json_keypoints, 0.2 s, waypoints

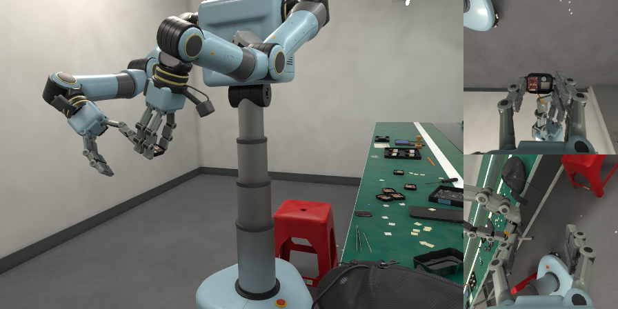R 646 -37 222, 5 76 -64, 54 -57 -63, 75. L 621 30 239, -3 -41 -91, 100 -6 -1, 45. Camera 1142 469 354, -88 -43 -20, -43 90 -5
{"right": {"points": [640.4, -128.8, 299.7, 621.0, -10.4, 252.1, 671.8, -64.1, 192.6]}, "left": {"points": [625.2, 79.6, 347.9, 653.5, 27.9, 238.4, 588.9, 32.0, 239.0]}}

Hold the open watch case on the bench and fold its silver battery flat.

{"right": {"points": [639.9, -116.9, 316.1, 620.3, -1.4, 262.1, 670.7, -58.1, 205.5]}, "left": {"points": [625.2, 78.8, 348.2, 649.3, 27.2, 238.9, 593.2, 30.7, 239.3]}}
